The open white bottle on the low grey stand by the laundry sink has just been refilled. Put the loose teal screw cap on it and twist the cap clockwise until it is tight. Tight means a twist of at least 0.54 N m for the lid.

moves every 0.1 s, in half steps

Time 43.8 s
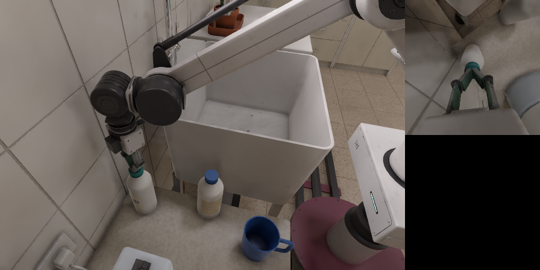C545 R460632350500600500576500435000e572516347

hold
R496542499500506500500
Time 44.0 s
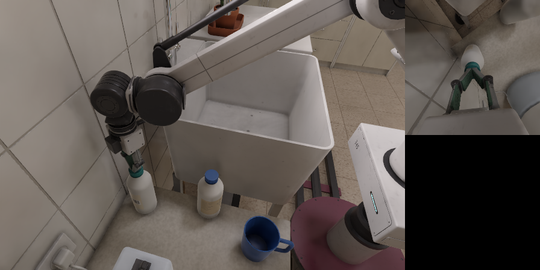C545 R460632350500600500576500435000e572516347

R498532500
R498518500
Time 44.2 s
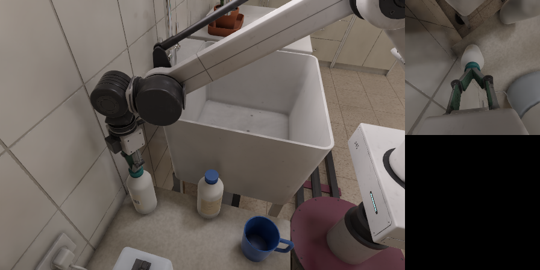C545 R460632350500600500576500435000e572516347

R500504500
R500488500
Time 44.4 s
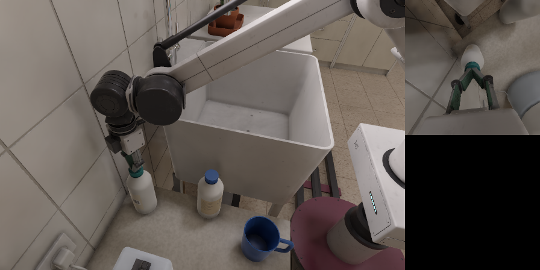C545 R460632350500600500575500434000e573515347

R502470500
R510446498
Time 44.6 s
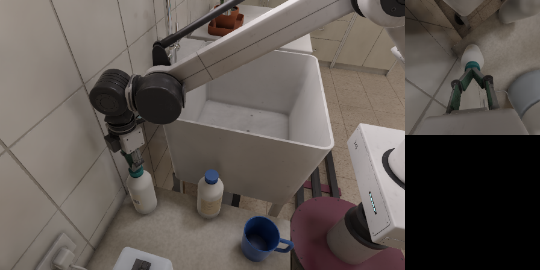C545 R460630350500600500575500433000e573514347

R517426494500500500530
R525414492
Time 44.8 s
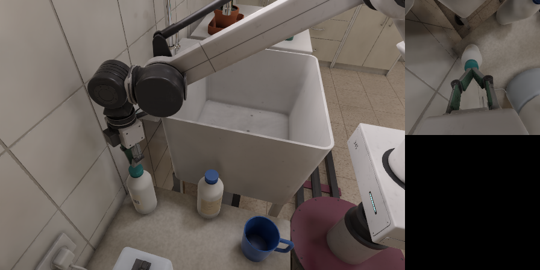C545 R461624350500600500575500433000e576511347

R529408492500500500540
R531418493500500500540
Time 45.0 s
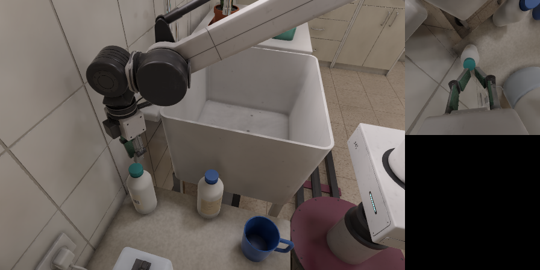C545 R463616349500600500575500433019e580506346

R525434492500500500540
R517456494500500500540
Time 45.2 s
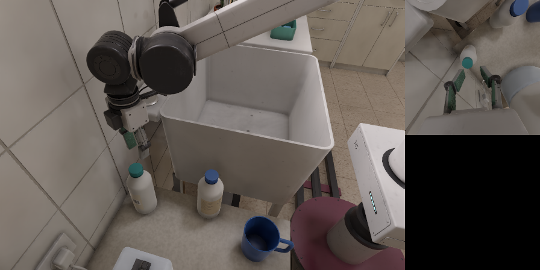C545 R466610349500600500575500433047e584503346

R509472496500500500533
hold
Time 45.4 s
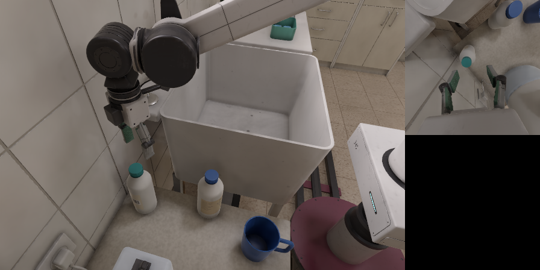C545 R467607348500600500575500433076e586501346

R502496500
hold
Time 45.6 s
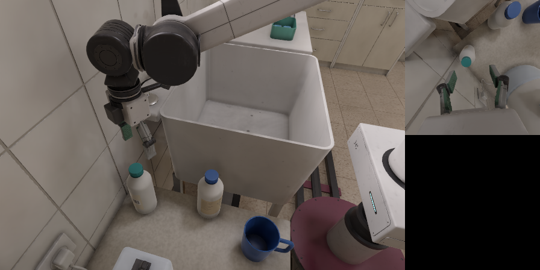C545 R467606348500600500575500433080e586501346

hold
R500500500
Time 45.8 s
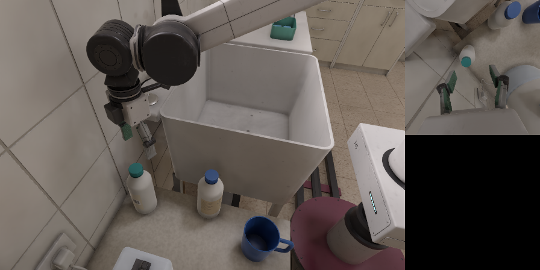C545 R467606348500600500575500433080e586501346

hold
hold
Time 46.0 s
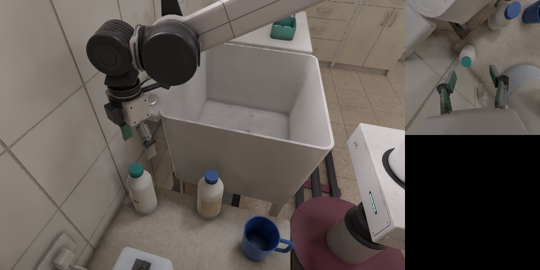C545 R467606348500600500575500433080e586501346

hold
hold
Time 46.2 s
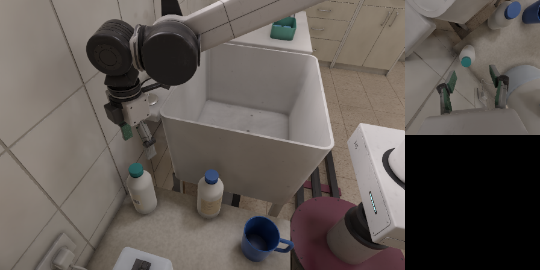C545 R467606348500600500575500433080e586501346

done
